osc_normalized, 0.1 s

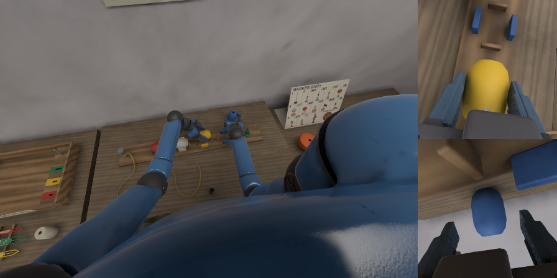R 578 -375 70, 74 -35 -57, 43 90 0, 82. L 534 -162 101, -9 -57 -82, -99 16 -1, 57. Base. Camera 92 -24 855, 46 -18 -87, -36 -93 0

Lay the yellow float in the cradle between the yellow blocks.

[0.021, -0.008, -0.013, 0.000, 0.000, 0.000, -0.75, 0.000, 0.000, -0.025, 0.000, 0.000, 0.000, -0.08, 0.000, 0.000, 0.000]
